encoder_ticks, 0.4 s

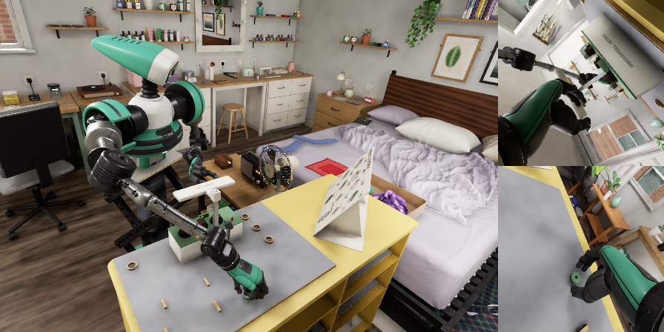R joints 97 39 -124 59 115 -26 -8, 667 -291 840, 0 0 -100, 95 32 0, 37, tips 15 21 124, 23 73 125, 7 73 125, -10 40 66, -22 39 60. L joints -6 29 -50 141 -35 -29 -49, 362 -37 996, 100 -4 -1, 4 100 0, 30, tips 15 -24 124, 23 -70 125, 6 -70 126, -10 -40 66, -21 -39 60. Torso joints 267. Base. Camera 901 -813 1583, -39 78 -48, 88 47 6
3154,2497,639,2724,3356,1751,1953,37,15,21,124,23,73,125,7,73,125,-10,40,66,-22,39,60,1981,2381,1478,3656,1649,1722,1489,30,15,-24,124,23,-70,125,6,-70,126,-10,-40,66,-21,-39,60,267,0,0,2048

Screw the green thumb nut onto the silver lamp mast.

3135,2489,642,2706,3368,1760,1937,23,15,26,124,23,64,125,7,64,125,-10,41,67,-21,39,59,1980,2381,1479,3656,1648,1724,1489,30,15,-24,124,23,-70,125,6,-70,126,-10,-40,65,-21,-39,59,268,0,0,2048
